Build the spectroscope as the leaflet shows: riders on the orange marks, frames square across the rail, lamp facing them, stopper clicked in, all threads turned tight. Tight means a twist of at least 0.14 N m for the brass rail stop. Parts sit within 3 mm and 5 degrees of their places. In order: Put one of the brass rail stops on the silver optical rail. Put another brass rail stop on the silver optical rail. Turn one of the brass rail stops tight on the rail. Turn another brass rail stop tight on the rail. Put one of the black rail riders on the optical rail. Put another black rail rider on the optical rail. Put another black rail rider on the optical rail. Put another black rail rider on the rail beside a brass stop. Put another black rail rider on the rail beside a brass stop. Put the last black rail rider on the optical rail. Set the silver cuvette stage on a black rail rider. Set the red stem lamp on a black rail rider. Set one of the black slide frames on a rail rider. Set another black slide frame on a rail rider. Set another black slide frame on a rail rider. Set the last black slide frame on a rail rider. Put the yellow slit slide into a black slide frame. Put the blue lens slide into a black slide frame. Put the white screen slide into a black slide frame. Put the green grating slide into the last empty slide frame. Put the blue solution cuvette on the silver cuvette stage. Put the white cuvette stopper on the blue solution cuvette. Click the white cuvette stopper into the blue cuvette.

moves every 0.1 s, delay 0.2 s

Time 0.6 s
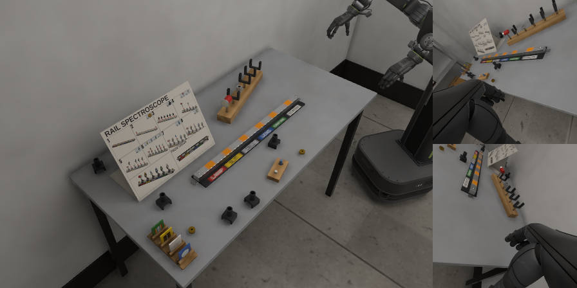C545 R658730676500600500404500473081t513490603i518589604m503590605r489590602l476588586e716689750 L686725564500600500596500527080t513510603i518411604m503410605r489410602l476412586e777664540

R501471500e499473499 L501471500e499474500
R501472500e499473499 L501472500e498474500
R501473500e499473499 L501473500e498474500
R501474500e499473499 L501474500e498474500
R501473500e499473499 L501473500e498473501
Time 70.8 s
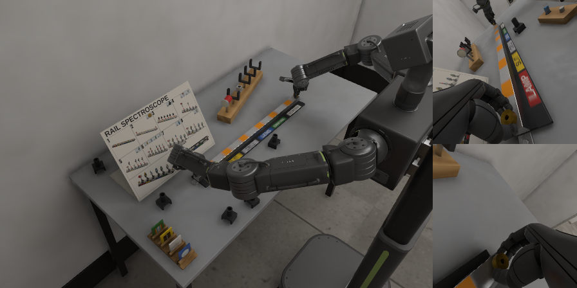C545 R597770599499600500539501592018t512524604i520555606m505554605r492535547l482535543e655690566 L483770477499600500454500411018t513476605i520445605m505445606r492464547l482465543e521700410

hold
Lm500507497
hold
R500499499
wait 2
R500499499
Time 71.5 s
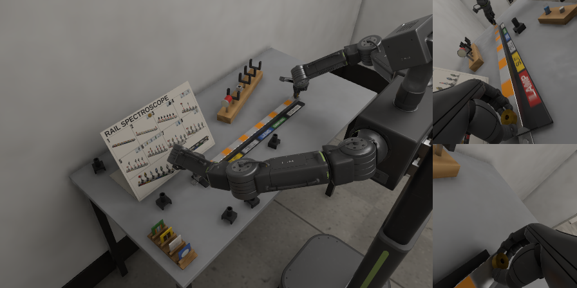C545 R597770599499600500538501592018t513524604i520555606m505554604r492535547l482535543e655690566 L483770477499600500454500411018t512476604i520445606m505445606r492464547l482465543e521700410

hold
R499499499500499500500t502508498i499494498m500497499 L500499499500499500500t499495499i500503499m500504499
R498498499500497500500t500501500i500499500m500499500 L500499499500497500500t500499500i500501500m500501500
R498498499500494500500t500499500i500501500m500501500e499494500 L500499499500494500500t500501500i500499500m500499500
R498498499500489500500t500498500i500501500m500502500 L501500498500489500500t500501500i500498500m500498500
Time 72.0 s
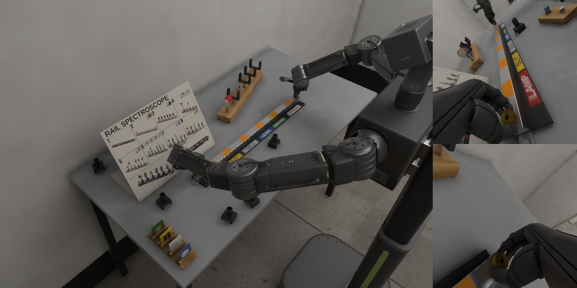C545 R597770599499600500538501593018t513524604i520556606m505554605r492535547l482535543e655690566 L483770477499600500454500411019t512476605i521445606m505445606r492464547l482465543e521700410

R498499499500477500500t500498500i500502500m500502500 L501500498500479500500t500502500i500498500m500498500
R500499499500459500500t500497500i500503500m500502500 L501500498500463500500t500503500i500497500m500497500
R501499499500447500500i500503500m500502499e538492503 L501499499500453501500t500504500i499495500m500495499r500500501l500501502
R503499499501444500500m500502499 L502499499501451501500i499497499r500500503l500501504
R502499499501447500500i500501500m500501500 L503499500501454500500m500497499r500501503
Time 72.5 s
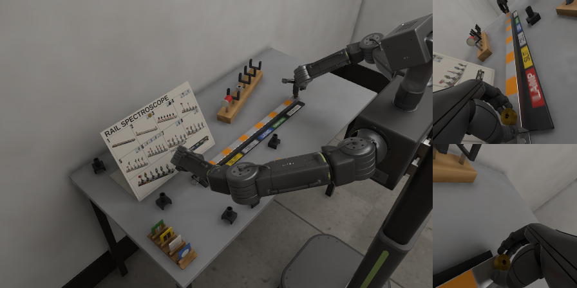C545 R596770599499600499506501600025t512521604i520559606m505558605r492535547l482535543e663688567 L482770476499600499483499401025t512479605i521441606m505442606r492464547l482465543e521697401

R502499500500451500500t500499500i500501500r500499502l500499502 L503499501502457500500i500501500m500500499r500502506
R501499500500453500500m500501500r500499505l500498504e524500499 L503499501501459500500m500501500l501501503e499486498
R502500500499455501500m500501500r500499504l500499503 L503498501501460500500
R502499499499457501500t501499500l501498503 L502498500501462500500r500500502
R502498500500460501500r500500502l501500504 L500497500501465501500l500500501
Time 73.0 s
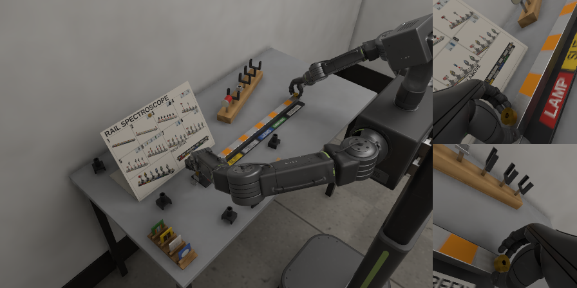C545 R596770599501600499436501577028t512519604i520561606m505560605r492534550l482533545e675686567 L483770476500600498547498412030t512482605i520439606m505439605r492466554l482467548e521689397

R501498501501464501500e498499500 L499498500501467501500l500500501
R500498502501466501500r500500502 L499499501501469501500l500500501
R500499502500464501500r500500502l500500501e508534497 L500499500501473501500
R501499501500456500500 L501499500500483501500
R502499500500448501500r500500502
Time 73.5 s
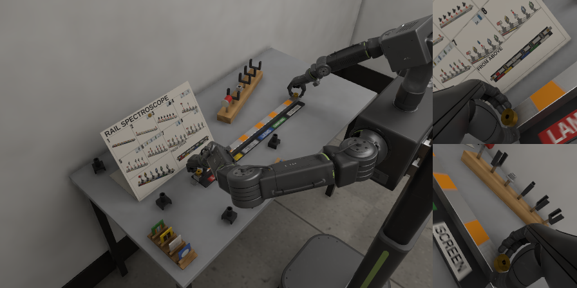C545 R596770599502600499405502531030t513518604i520561606m505560605r492534553l482533550e676688567 L483770477500600499584499445030t512482605i520440606m505439605r492466555l482467550e521693398

R501498499500440501500
R499498498499437502500
R499498497499452502500
R499499497499473501500
hold
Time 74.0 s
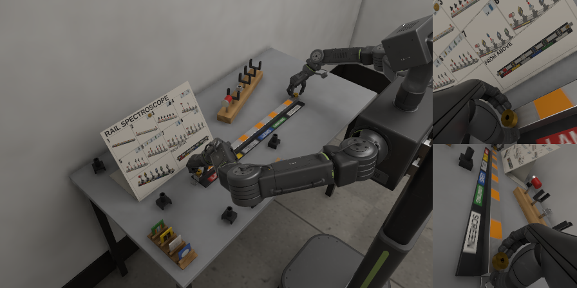C545 R597770600501600500411501454030t513518604i520561606m505560605r492534555l482533550e664701566 L483770477499600499589500455030t512482605i520440606m505439605r492466555l482467550e521693399

hold
hold
hold
hold
Rt500501500i500496499m501499500 Lt500497500i500503500m500503500
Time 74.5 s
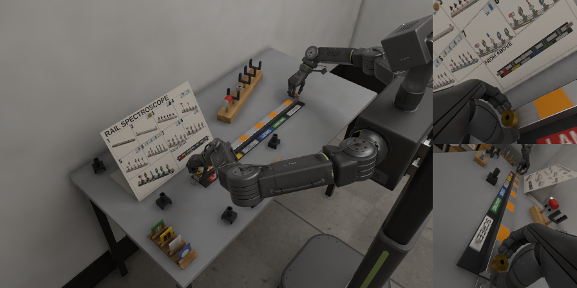C545 R596769600501600499419500442030t513518604i520561606m505560605r492534555l482533550e661701565 L483770477499600499589500455030t512482605i520440606m505439605r492466555l482467550e521693399

R501499499501501501500t500504500i500493499m501496500 L501499499500501500500t500494500i500506500m500505500
Ri500494500 L501499499i500506500m500505500
R502499499501502501500t500504500i500496500m500496500 L501499499500502500500t500495500i500506500m500505500
R501499499500502500500t500503500i500501500m500496500 Lt500500499i500502500m500505500
R501500499500502500500t500498500m500496500 L501500500500502500500t500498499i500503499m500501499
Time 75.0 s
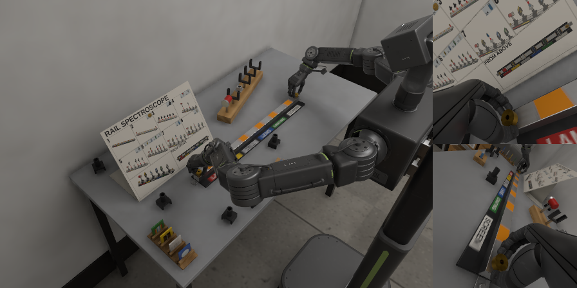C545 R596769600500600500418500442022t513521604i520555606m506556605r492534555l482533550e662701565 L483770477500600499589500454020t512477605i520444606m505444606r492466555l482467550e521693399

R501500499500502500500m500496500 L501500499500502500500t501485495i498509497m500506497r500500499l500500499
R501499499500502500500t501512497i499493498m499496498r500500499l500500499 Lt503472490i498515495m500511495r500500497l500500498
R502499499500502500500t502524493i498488497m499491496r500500497l500500498 L501499499501502500500t505464484i497519493m500516493l501500498
R502499499500504500500t502523493i498488497 L501499499500502500500l501499498
R501499499500518500500t502523492i498488496m500489495l501500498 L501499500500505500500r500500498l501499498
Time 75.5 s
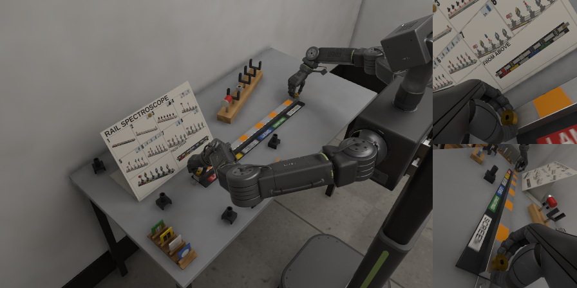C545 R596770600500600500417500445019t513523604i520555605m505554605r492534555l482533549e663701565 L483770477500600499587500452017t513476604i521446606m505446605r492466553l482467548e521693399

R501499499500532500500i498487496r500500498l501501498e529490502 L501499500500507500500m498516492r500500498
R501499498500535501500t503524491r500500498 L501499500501507500500r500500498l500500498
R501499498500529501500t504527489i498486495m499487494r500500498l500500498 L501499500500505500500
R501499499500522501500t505530486i498485494m499486493r500500498l500500498 L501499499500504500500t505466483r500500498l500500498
R501499499500518500500t506532485i497484494m499485493r499500498 L500499499500504500500
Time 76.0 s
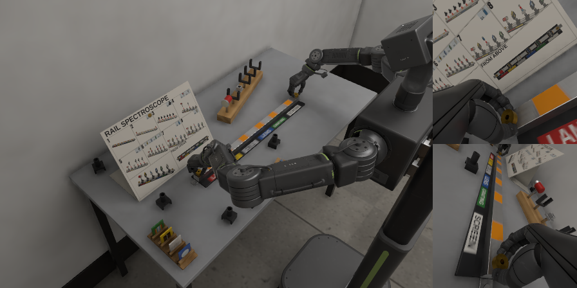C545 R596770600501600500403501474017t511524604i520553605m506554605r492534551l483534546e673698566 L483770477500600499584500445016t512475605i521446606m505446605r492466551l482467546e521693398

R501499499500517500500r499500498l500500498
R501499499500518500500t506531485r500501498l500501498 L500499500500503500500r500499498l500499499
R501499499500525500500 L501499500500505500500t504473488i497515494m500511495
R501499499501532500500e501478503 L501499500500507500500t503474489l500499499
R500499498500535500500 L501499500500510500500t504469486i497517493m500513494r499499499l500499499
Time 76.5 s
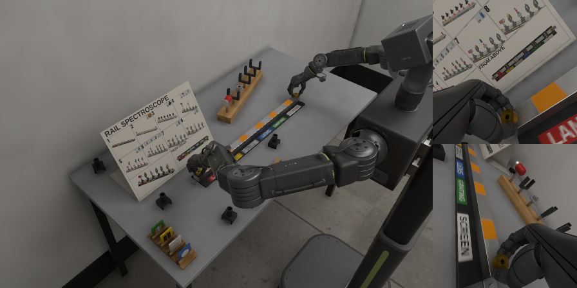C545 R597770600501600500400501502017t512525604i520554605m507554605r492534548l482534543e678694566 L483770477500600499581499441016t513475604i521446606m505447605r492465548l482466544e521692397

R500499498500532501500i498483493m498484492r499501499l500501500 L501499499500515500500t503473489i497515495m500511495
R500499498500527501500 L501499499500520500500
R500499498500525501500 L501499499500523500500
R500499498500524500500 L501499499501523500500t503474489
R500499498500524500500 L501499499501523500500
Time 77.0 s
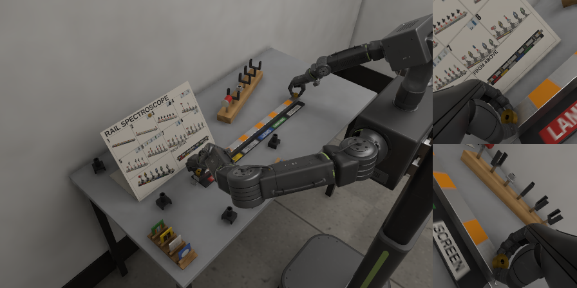C545 R597770600501600500411501546017t511524604i520553605m506554605r491536547l482535543e678687567 L483770477500600499567499426017t513475604i520445606m506446605r491464547l482465543e521691396

R500499498500524500500 L501499499500523501500
R500499498500524501500t508531485e493505501 L501499499500524501500
R500498498500524501500 L501499499500524501500
R500498498500524500500 L501499499500524500500
R500498498500524500500 L500499499500524500500e500511507
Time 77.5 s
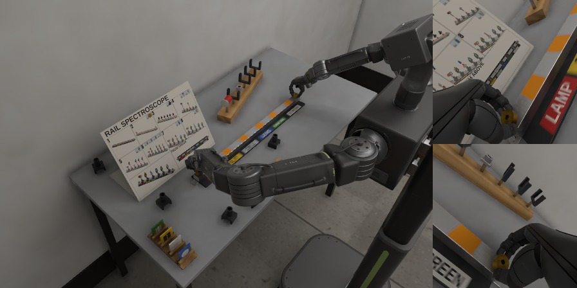C545 R597770600500600500432500574016t511524604i521553605m506554605r491536547l482535543e677690567 L483770477499600499538499408017t513475604i520445606m506446605r491464547l482465543e521691396

R500499498500524500500 L501499499500524500500t503473488i498517494m499512495
R500499498500524500500 L501499499501524500500t503470486i498518493m499514494
R499499498500524499500 L501499499501524500500t503467484i497520492m499515493
R499498498500521499500 L501499499501520500500
R500498498500514500500 L501499499500513500500t504467484
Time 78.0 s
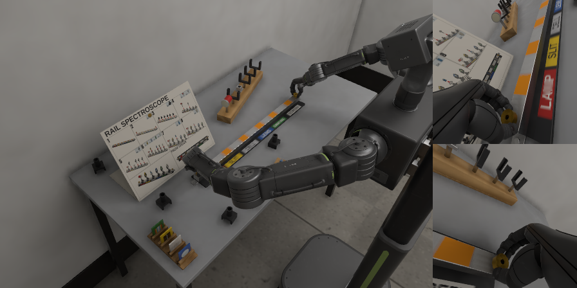C545 R597770600500600500461500592017t512525604i521553605m506554605r491536547l482535543e673691567 L483770477499600499504500400016t513475604i521445606m505446605r491464547l482465543e522696399

Rt508531485
hold
hold
hold
hold
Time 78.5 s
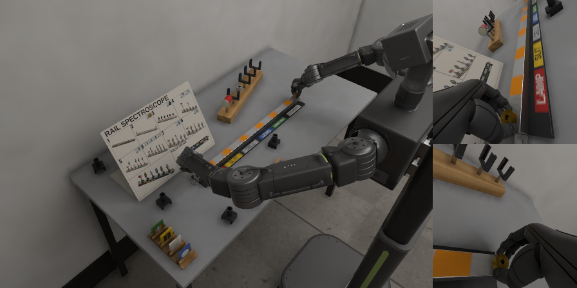C545 R597770600500600500476500597017t512525604i521553605m506554605r491536547l482535543e671692567 L483770477500600500489500401017t513475604i519445606m504446605r491464547l482465543e521697400

hold
L501498498
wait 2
R499499498499508499500t509531485 L501498498500508500500t502467484
R499499498499516499500 L501498498500515500500
R499499498499522500500 L501498498501521500500
R500499498500522500500 L500498498501522500500
R500499498500516500500 L500498499501516500500
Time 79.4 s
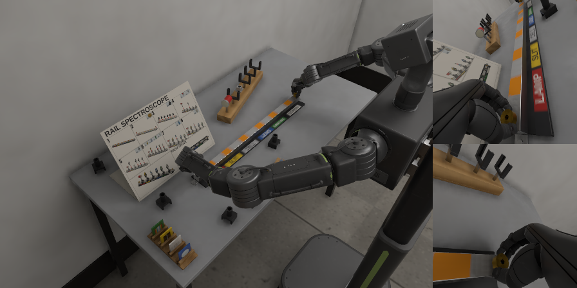C545 R597770600500600500489500599017t512524604i521553605m506554605r491536547l482535543e668693567 L483770477499600500476500403017t511475604i519445606m504446605r491464547l482465543e521699403

L501498499500509500500
hold
hold
Rt511531484
hold
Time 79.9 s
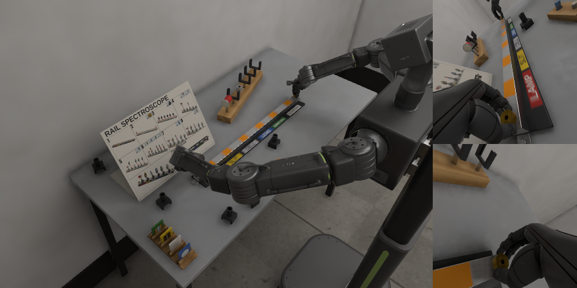C545 R597770600500600500503500600016t511525604i521553605m506554605r491536547l482535543e665694567 L483770477500600500462500407016t511475604i519445606m504446605r491464547l482465543e521700407

R501499499500500500500
hold
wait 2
R500499499t508520493i497490497m499490496 L500498498500508501500
R499499498t501504499i499498499m500498499 L500498498500515501500
R499499498499501499500t500499500i500501500m500501500 L500498498500521500500
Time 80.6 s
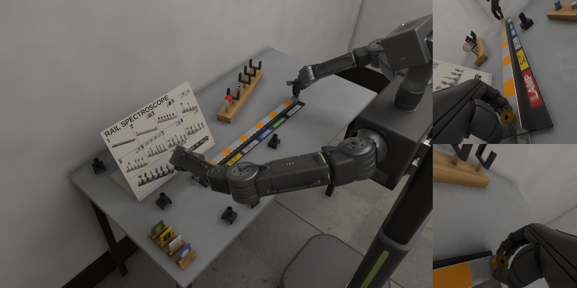C545 R597770600500600501502499600016t512524604i521553605m506554605r491536547l482535543e665694567 L483770477500600500462500408016t511475604i519445606m504446605r491464547l482465543e521700407

Rt500499500i501502500m500501500 L500498499500522500500
Rt501499500i500502500m500501500 L500498499500516500500
R501499498500501500500t501498500i500502500m500502500
Rt501492500i500507500m500507500r500500501l500499502
R501499499t501492500i499507500m499509499r500499503
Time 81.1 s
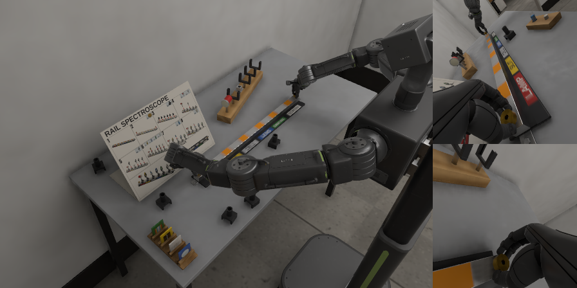C545 R596770599501600500503500600022t511522604i521556605m506557605r491536547l482535543e665694567 L483770477500600501439500420016t511475604i519445606m504446605r491464547l482465543e522702416

Rt501494500i499506500m499506499r501497504l501498504
Rm499502500r500499505l500499503
Rt501500501m500499501l500500503
Rr500501503l500500502
Rr500500502
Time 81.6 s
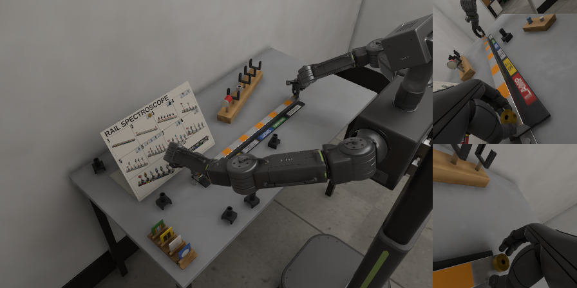C545 R596770599500600500504500600038t512514604i520563605m505565605r492534552l482533547e665694567 L483770477500600501438500421016t511474604i519445606m504446605r491464547l482465543e522702416

R501498499r500500502l500500501
hold
Rr500500501
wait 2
Lt502483494i500511497m500508497
Rl501499501 L501498498500499500500t500499500i500501500m500501500
L501498498500498500500t500501500i499499500m500499500
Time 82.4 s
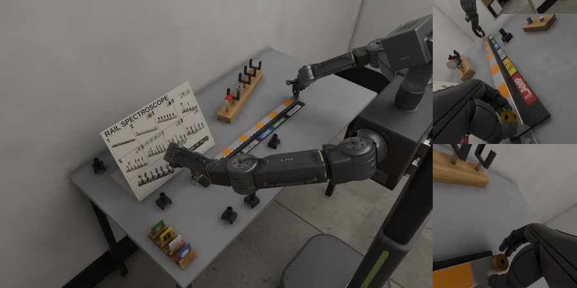C545 R596769599500600500504500600037t513515605i520564605m506564605r492534555l481534549e665694567 L483770477500600501438500421017t511475604i519445606m504445605r491464547l482465543e522702416

L501498498500496500500t500502500i499499500m500499500
L501499499500492500500i499498499m500499499
L501499499500487500500t500502499i500498499m500498499
L501499499500473500500t500507500i500494499m500493499r500500502l500501503
L501499498500459501500t501506500i501495500m501494500r500501503e499488459
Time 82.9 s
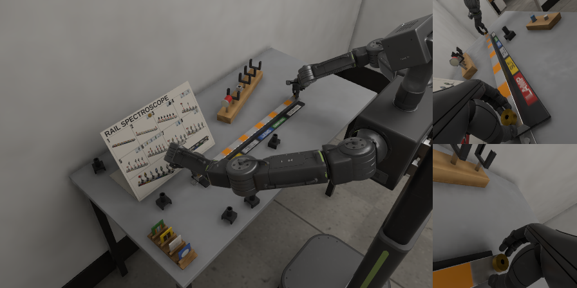C545 R596769599500600500504500600037t513515605i520564605m506564605r492534556l482533550e665694567 L483769477500600500448500415024t511478604i519441605m504442605r491464547l482465543e521702413

L502499498500448501500i501498500m501497500r500502506l501502505
L503499499501445500500i501501500m501501500l500500503
L503499500501448500500r500500503l500500502
L503499501502453500500r500500502l500500501
L503498501502461500500l500500501
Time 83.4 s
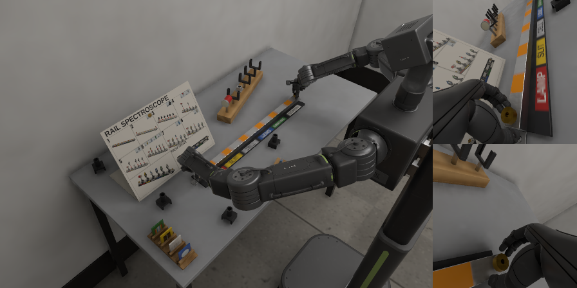C545 R596769599500600500504500600037t513515605i520564605m506564605r492534556l482533550e665694567 L483770476499600498511498401032t512483604i520438605m505438605r491466553l481466548e522695397

R501500499 L503498501502476500500r500500502
L502498500502488500500l501500501
hold
L501499499500499500500
hold
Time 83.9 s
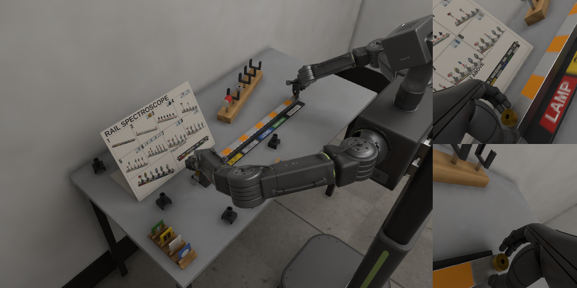C545 R596769599500600500504500600037t513515605i520564605m506564605r492534556l482533550e665694567 L483769476499600500545500411032t512483604i520438605m505438605r491466555l482466549e521690396

Ll500501501
L501499500
hold
hold
L502499501
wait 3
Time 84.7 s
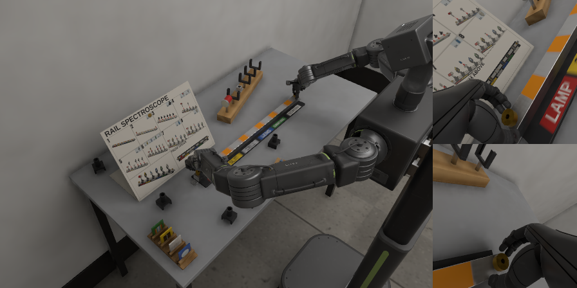C545 R596769599500600500504500600037t513515605i520564605m506564605r492534556l482533550e665694567 L483769477499600499545500411032t512483604i520438605m505438605r491466556l482467550e521690396

hold
Lt500496500i500504500m500504500
L501499499500501500500i500505500
L501499499500502500500t500496500i500505500m500504500
Lt500496500i500505500m500504500
L501499500500502500500i500505500m500504500
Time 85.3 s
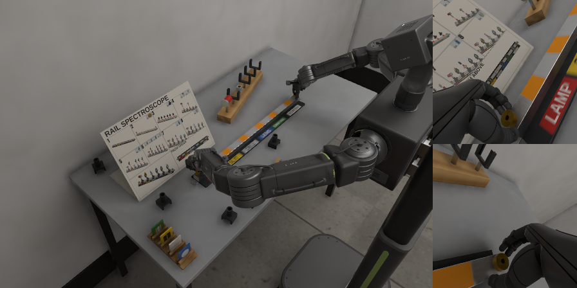C545 R596769599500600500504500600037t513515605i520564605m506564605r492534556l482533550e665694567 L483769477500600499544500410024t512479604i520443605m505442605r491466556l482467550e521690396

Lt500497500i500501500m500505500
L501500499500502500500t501500500i500502500m500501500
L501500499500502500500t501487497i499508498m500505498r500500499l500500499
Lt503474490i498514495m499511495r500500497l501500498
L502499499500502500500t504467485i497518493m499516493
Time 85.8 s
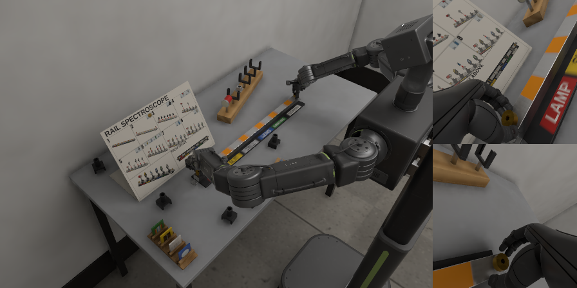C545 R596769599500600500504500600037t513515605i520564605m506564605r492534556l482533550e665694567 L483769477500600499541500409020t513477604i520445606m505445605r491466555l482467550e521690396

L501499500501506500500m499515493l501499498
L501499500501510500500t502475490i498515495m500513495r500500498l501500498
L501499499500513500500t502478491i498514495m501511495r500500498
L501499499500514501500t502474489i498515495m501512495r500500498l500500498
L501499499500514500500t501477491i497513495m500511495r500500498l500500498
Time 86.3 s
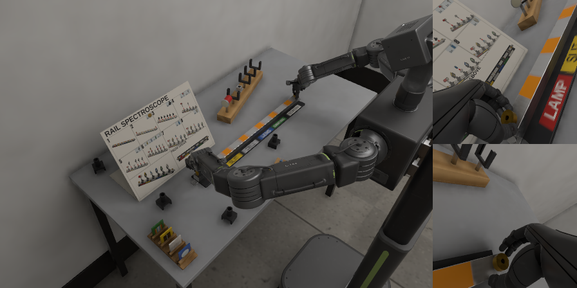C545 R596769599500600500504500600037t513515605i520564605m506564605r492534556l482533550e665694567 L483769477500600500530500405017t514475604i521446605m505446605r491466552l483467546e522692396

L501499499500514500500r500500498
L501499499500514500500r500499498l500499498
L501499500500514500500
L501499500500514500500
L501499499500514500500t499476490i498515495r500499498l500499499
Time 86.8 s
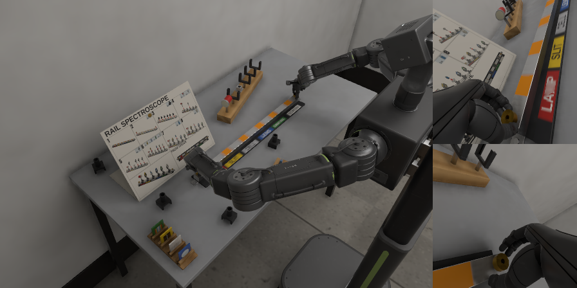C545 R596769599500600500504500600037t513515605i520564605m506564605r492534556l482533550e665694567 L483770477500600500512500401017t515475604i520445605m504446605r492466549l482466544e522695397

L501499499500514500500t498472488i498517494m500512495
L501499499500514501500t499470486i498518494m500514494
L502499499500514501500t499468485i498519493r500499499
L502499500500513500500t499469485e499503512
L502499500500509500500
